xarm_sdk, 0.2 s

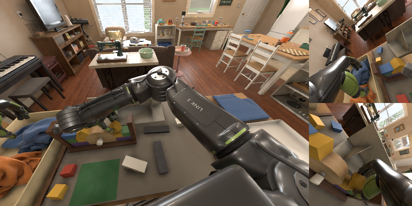R 446 72 938, -8 -34 -94, 98 -20 -1, 40, tips 15 13 124, 24 68 126, 6 68 126, -10 43 56, -22 42 51. L 438 345 1084, 3 8 -100, -100 -2 -3, 61, tips 15 -9 124, 24 -85 125, 6 -85 125, -10 -40 66, -21 -39 60. Base. Head -20 45. Camera 100 -24 1385, 66 -24 -71, -34 -94 0
right.set_servo_cartesian([446.0, 72.5, 937.9, -179.2, 20.2, 78.5])
right.set_gripper_position(352)
right.move_thumb(15.0, 13.1, 124.3)
right.move_index(23.5, 67.7, 125.8)
right.move_middle(6.4, 68.0, 125.6)
right.move_ring(-10.1, 43.3, 55.8)
right.move_little(-21.9, 41.7, 50.9)
left.set_servo_cartesian([438.3, 345.1, 1084.2, -178.3, 4.7, -88.7])
left.set_gripper_position(543)
left.move_thumb(15.2, -8.7, 124.4)
left.move_index(23.5, -84.8, 125.4)
left.move_middle(6.1, -85.2, 125.1)
left.move_ring(-9.7, -40.0, 66.0)
left.move_little(-21.4, -38.9, 59.6)
base.move(0.0, 0.0, 0.0)
head.move(-20.0, 45.0)

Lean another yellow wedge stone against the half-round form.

right.set_servo_cartesian([445.3, 73.9, 925.4, -179.4, 20.0, 78.5])
right.set_gripper_position(222)
right.move_thumb(16.0, 32.8, 121.4)
right.move_index(22.8, 57.0, 123.2)
right.move_middle(5.6, 59.8, 122.2)
right.move_ring(-10.4, 42.7, 55.8)
right.move_little(-21.5, 41.7, 50.9)
left.set_servo_cartesian([437.6, 345.1, 1084.5, -178.3, 4.7, -88.7])
left.move_thumb(15.3, -8.5, 124.4)
left.move_index(23.5, -85.0, 125.4)
left.move_middle(6.1, -84.8, 125.3)
left.move_ring(-9.7, -40.1, 66.2)
left.move_little(-21.2, -38.9, 59.8)
